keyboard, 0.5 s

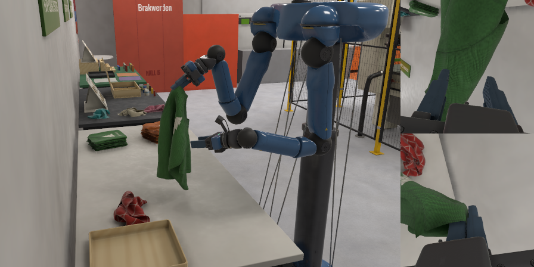R -105 305 1525, -77 60 -23, -57 -80 -17, 6. L -12 509 1440, -84 24 49, -51 0 -86, 50. Base. Camera 800, 0 31 95, 100 0 0

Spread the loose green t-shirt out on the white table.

R> x6
